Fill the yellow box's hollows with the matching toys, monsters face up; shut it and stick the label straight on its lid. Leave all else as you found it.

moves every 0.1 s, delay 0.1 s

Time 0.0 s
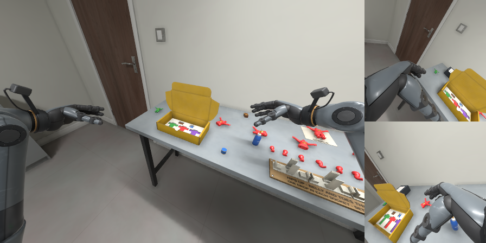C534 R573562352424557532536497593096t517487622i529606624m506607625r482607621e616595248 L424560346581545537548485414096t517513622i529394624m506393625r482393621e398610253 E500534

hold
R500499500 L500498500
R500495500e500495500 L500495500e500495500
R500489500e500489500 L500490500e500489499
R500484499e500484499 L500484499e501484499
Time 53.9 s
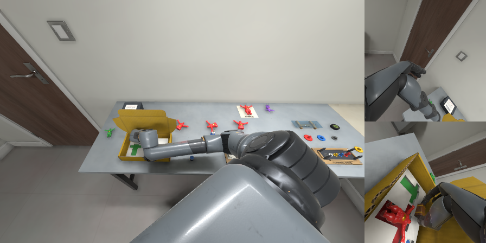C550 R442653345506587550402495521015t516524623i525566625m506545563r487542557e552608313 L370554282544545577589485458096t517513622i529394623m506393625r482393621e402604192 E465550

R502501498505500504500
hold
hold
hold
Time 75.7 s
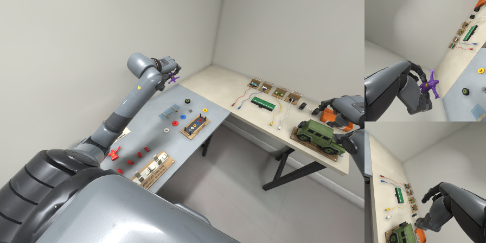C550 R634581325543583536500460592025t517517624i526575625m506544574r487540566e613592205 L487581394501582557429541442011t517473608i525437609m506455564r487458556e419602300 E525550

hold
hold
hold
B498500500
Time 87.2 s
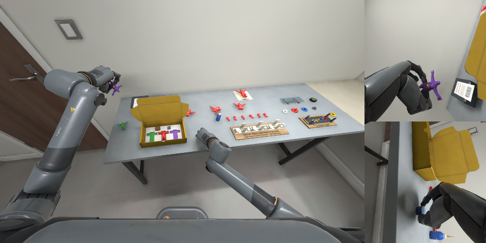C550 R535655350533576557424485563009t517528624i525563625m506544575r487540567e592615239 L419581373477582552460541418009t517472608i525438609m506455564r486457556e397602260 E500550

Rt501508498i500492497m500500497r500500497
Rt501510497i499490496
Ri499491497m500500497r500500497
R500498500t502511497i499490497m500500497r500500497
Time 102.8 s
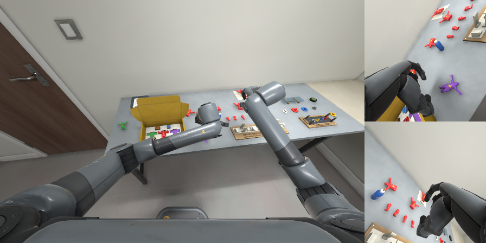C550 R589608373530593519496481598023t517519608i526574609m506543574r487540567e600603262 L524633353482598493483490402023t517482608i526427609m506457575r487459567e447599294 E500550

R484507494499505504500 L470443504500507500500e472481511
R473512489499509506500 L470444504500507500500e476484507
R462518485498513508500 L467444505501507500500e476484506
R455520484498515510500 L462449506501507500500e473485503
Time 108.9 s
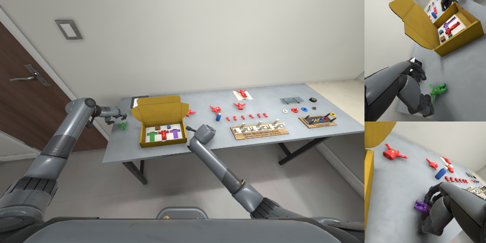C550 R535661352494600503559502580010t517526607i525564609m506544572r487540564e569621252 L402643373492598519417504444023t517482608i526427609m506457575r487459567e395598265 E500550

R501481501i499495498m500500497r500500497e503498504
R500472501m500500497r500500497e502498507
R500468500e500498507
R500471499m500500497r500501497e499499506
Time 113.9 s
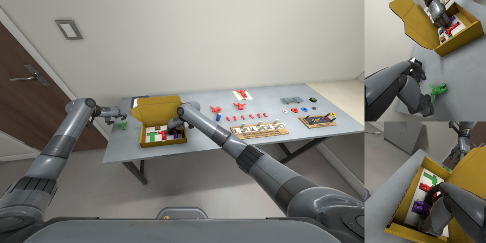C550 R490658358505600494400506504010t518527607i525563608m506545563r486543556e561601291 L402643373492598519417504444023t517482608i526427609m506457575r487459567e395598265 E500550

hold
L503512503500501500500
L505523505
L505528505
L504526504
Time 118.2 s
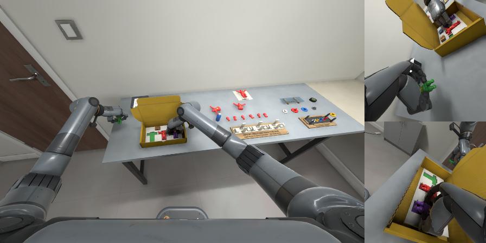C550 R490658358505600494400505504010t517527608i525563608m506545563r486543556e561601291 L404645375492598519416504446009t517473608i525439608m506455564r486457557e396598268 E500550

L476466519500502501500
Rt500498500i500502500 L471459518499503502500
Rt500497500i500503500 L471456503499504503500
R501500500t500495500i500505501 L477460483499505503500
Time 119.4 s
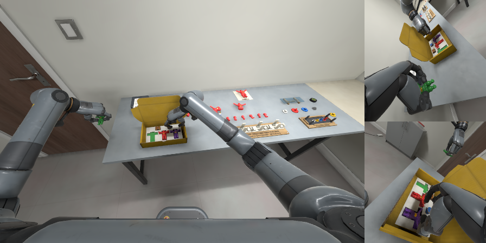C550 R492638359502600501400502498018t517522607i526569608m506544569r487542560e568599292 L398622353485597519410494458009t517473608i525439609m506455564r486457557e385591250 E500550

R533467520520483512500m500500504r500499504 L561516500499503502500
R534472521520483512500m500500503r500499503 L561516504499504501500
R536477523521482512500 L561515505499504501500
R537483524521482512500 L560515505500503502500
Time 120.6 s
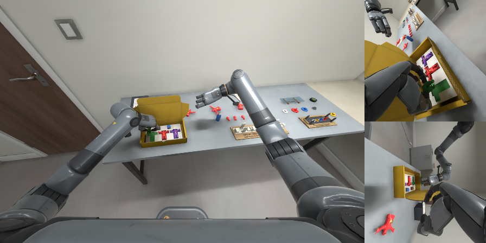C550 R526617384447569550424487437018t517523607i526570609m506544575r487540566e583592292 L454642353481596518406487467009t517473608i525439609m506455564r486457557e400604261 E500550

hold
hold
hold
hold
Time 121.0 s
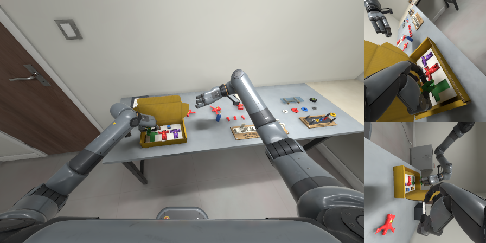C550 R526617384447569550424487437018t517523607i526570609m506544575r487540566e583592292 L454642353481596518406487467009t517473608i525439609m506455564r486457557e400604261 E500550

L502509499501499497500
L504519499501497494500
L504523499501497494500
L502523499501498496500t502495498
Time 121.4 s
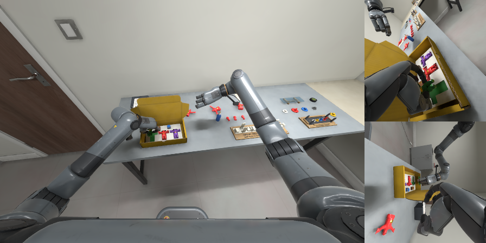C550 R526617384447569550424487437018t517523607i526570609m506544575r487540566e583592292 L455647353485597518407493465009t517473608i525439609m506455564r486457557e401606259 E500550

L501521499
L501518499
L500512500
L500508500
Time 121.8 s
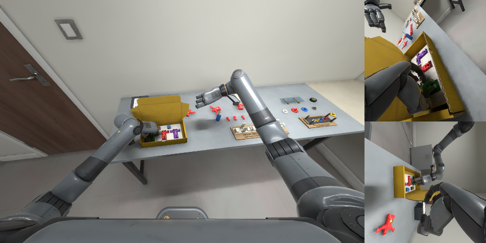C550 R526617384448569550424487437018t517523607i526570609m506544575r487540566e583592292 L456656352488597519407495464009t517473608i525439609m506455564r486457557e403608256 E500550

L500504500
hold
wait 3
Lt501498499i500502500
Lt500501500i500501500
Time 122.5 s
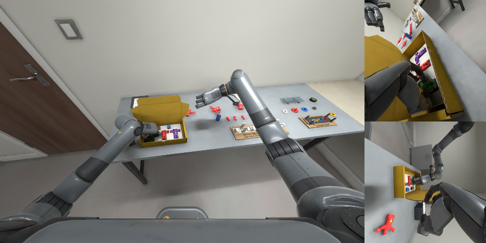C550 R526617384447569550424487437018t517523607i526570609m506544575r487540566e583592292 L456657352488597519407495463009t517473608i525439608m506455564r486457557e403609256 E500550

Li500499500
Lt500502500i500498500
Lt500502500i500497500
Lt500503500i500496501
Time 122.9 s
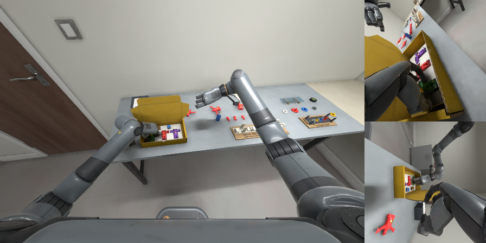C550 R526617384447569550424487437018t517523607i526570609m506544575r487540566e583592292 L456657352488597519407495463011t517474609i525438608m506455564r486457557e403609256 E500550

Lt500504500i501491501m500501504r500501504
Lt500502499i501490501m500501507r500502506
Li501491501m500501507r500502507
Li500494501m500500506r500501505
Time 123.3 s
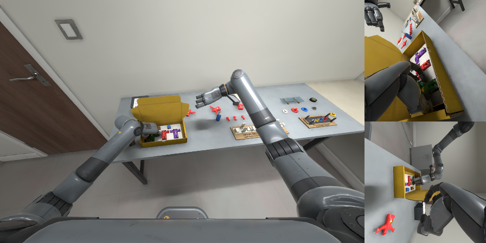C550 R526617384447569550424487437018t517523607i526570609m506544575r487540566e583592292 L456657352488597519407495463016t517477608i526432608m506456567r487459560e403609256 E500550

Lm500500505r500500504
hold
Lt500501500
Lr500500501
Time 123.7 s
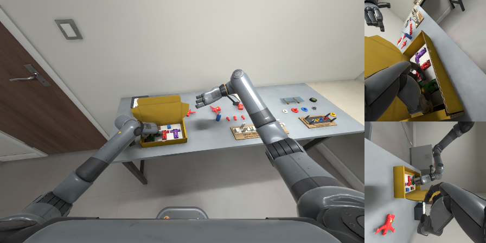C550 R526617384447569550424487437018t517523607i526570609m506544575r487540566e583592292 L456657352488597519407496463018t517477608i526428608m506457574r487460566e403609256 E500550

L500497500i500499502
L501491500
L502480501t500501500i500501501
L503469501i500503499
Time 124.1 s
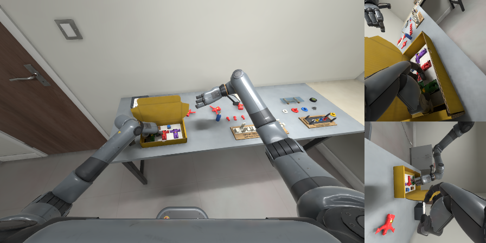C550 R526617384447569550424487437018t517523607i526570609m506544575r487540566e583592292 L456656352488597519407495464019t517478607i526427610m506457575r487460567e403608256 E500550

L504464501
L505466501i500502499
L503476501t500499500
L501489500e501500502
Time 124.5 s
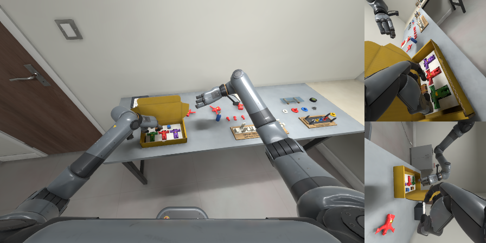C550 R526617384447569550424487437018t517523607i526570609m506544575r487540566e583592292 L458640353488597519407495464018t517478607i526429609m506457575r487460567e400605260 E500550

hold
hold
L500500500
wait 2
Lt500501501i500499502
Lt500506508i501492510
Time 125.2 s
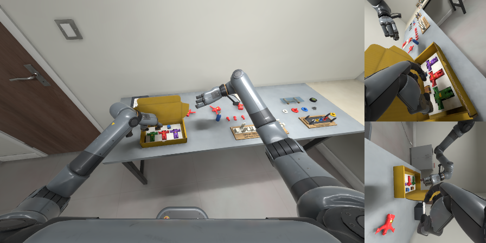C550 R526617384447569550424487437018t517523607i526570609m506544575r487540566e583592292 L458639353488597519407495463018t517477607i526430609m506457575r487460567e401606260 E500550

Lt499518515i501479516
Lt500526514i502472512
Lt500528506i502478505
hold
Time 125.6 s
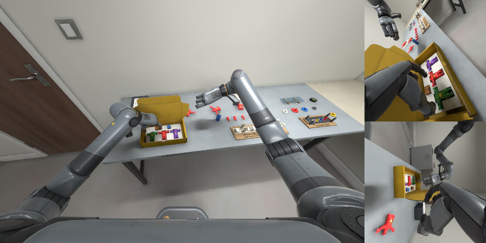C550 R526617384447569550424487437018t517523607i526570609m506544575r487540566e583592292 L458639353488597519407495463052t516499623i528404625m506457575r487460567e401606260 E500550

Li501494499
Lt500504499
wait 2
Rt500498503i500503504
Rt500490511i501513513
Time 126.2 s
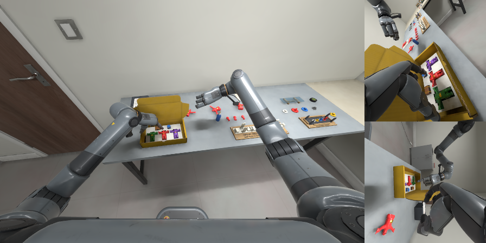C550 R526617384447569550424487437018t517523607i526570609m506544575r487540566e583592292 L458639353488597519407495463070t517513622i529396624m506457575r487460567e401606260 E500550

Rt499477515i502526515
Rt500470511i503528509
Rt500476504i501517502
Ri501509499
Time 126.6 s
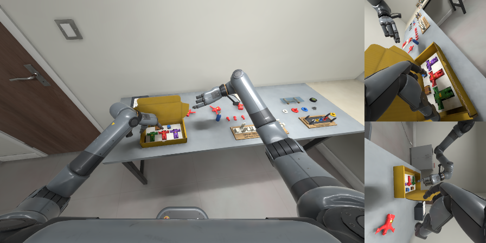C550 R526617384447569550424487437052t516501623i528596625m506544575r487540566e583592292 L458639353488597519407495463070t517513622i529396624m506457575r487460567e401606260 E500550

Rt500495499
hold
hold
R503506494t500502501i500498501 L491493493503504499500t501498501i500502501
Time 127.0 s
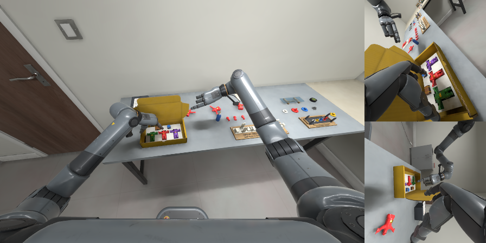C550 R526617384447569550424487437070t517488622i529605624m506544575r487540566e583592292 L458639353488597519407495463070t517513622i529396624m506457575r487460567e401606260 E500550

R503512489t500507501i499493501 L481484486506508498500t500492502i499508501
R491506487500499499500t500511501i499489501 L471475479510512497500t500489502i499512501
R477495488499499499500t500511501i499488500 L464470475512515496500t500486501i499512500e475485462
R474490491t500513500i499489500 L458469479514519496500t500490500i499510499e479484463
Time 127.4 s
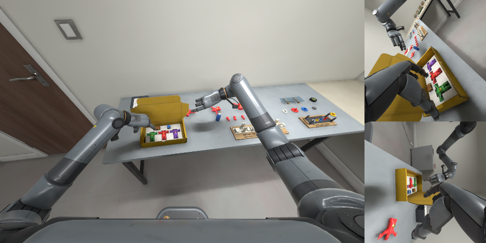C550 R523620380448570549424488436056t517497623i528595625m506544575r487540566e583595289 L449631346494595531403502476057t517505623i528407626m506457575r487460567e394603251 E500550

R480491495t500513500i499488500 L456470488515522495500t500494500i499510500e485486472
R490495499t500512500i499488500 L458475505516523495500i499511500e493492492
R497499501500500500500t500511500i499489500 L461482521517523495500t500497498i499510500
R500500501t500504500i500498500 L467490537516522495500t500492500i500504500
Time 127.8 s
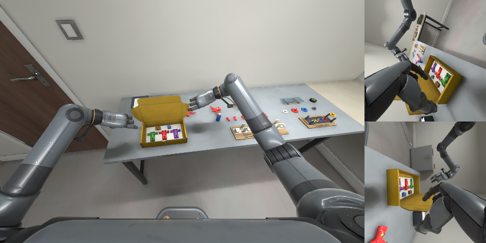C550 R517617378448570549424488436034t517511624i527581625m506544575r487540566e582596289 L432619345515585551401511510042t517497624i527420625m506457575r487460567e388598241 E500550

Rt500499500i500499500 L474496545515520495500t500489500i500503500
Rt500501500i500497500 L482499541511515496500t500490500i500502500
Rt500502500 L490501530507510498500t500502500i500503500
Rt500504500 L496501515504505500500t500499500i499507499m500500499r500500499
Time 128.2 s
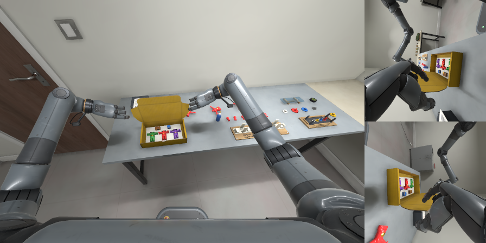C550 R517617378448570549424488436029t517514624i526577625m506544575r487540566e583596288 L423617362536572559409514538029t517486624i526424625m506457575r487460567e391596257 E500550

Rt500504500i500496500 Lt500498500i500501500m500499500r500501500
Rt500501500i500500499 Li500498500r500501500
Rt500501500i500501500 Lt500499499i500497500m500500501r500500501
Lt500497500
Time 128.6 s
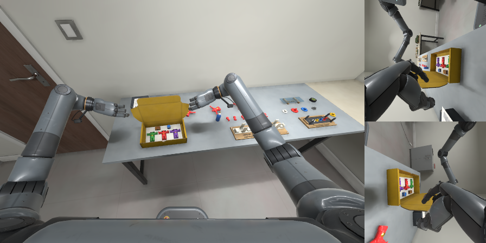C550 R517617378448570549424488436025t517517624i526574625m506544575r487540566e582596289 L422617365537571560410513541027t517485624i526425625m506456575r487460567e392595263 E500550

L500500501
R500500500
hold
R498500500 L502500500
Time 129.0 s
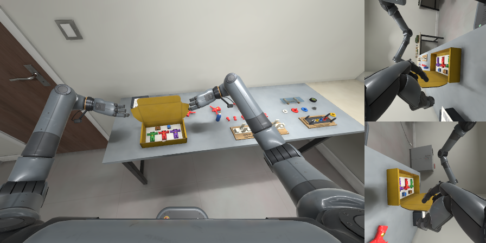C550 R517617378448570549424488436025t517518624i526575625m506544575r487540566e582596289 L422617365537571560410512541025t517482624i526425625m506456575r487460567e392595262 E500550

R489500501500501500500 L511499503
R479500501500502501500 L521499507501499499500
R474499501501503501500 L526499509
R474499501501504501500 L527499509501499499500
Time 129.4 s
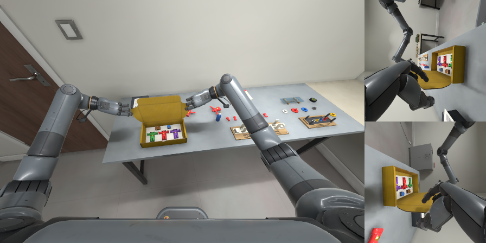C550 R511617378448570550423487438025t517518624i526575625m506544575r487540566e580596289 L428617367537570561409513540025t517482624i526425625m506456575r487460567e393596263 E500550

R479500500502508501500 L525498507501496500500
R484500499503512502500 L523499505502493499500
R489500497503515502500 L517499502503489499500
R492500496503516502500 L511500500504485499500
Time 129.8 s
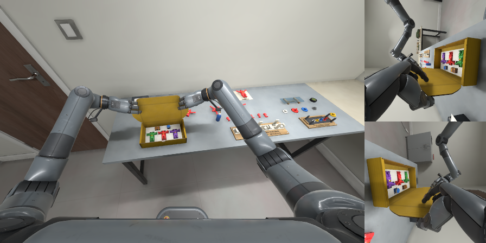C550 R502617379457567560413487452027t517516624i526575625m506544575r487540566e578602285 L438616370531568566406513531026t517483624i526425625m506456575r487460567e396600262 E500550

R493500496504516502500 L508501498504483498500
R494500496503517502500 L508501498504482498500
R494500495502517502500t501505500r500500501 L507501497503482499500
R495500495502517501500t501505500i500497500 L506502495502482499500t502496499r500500499
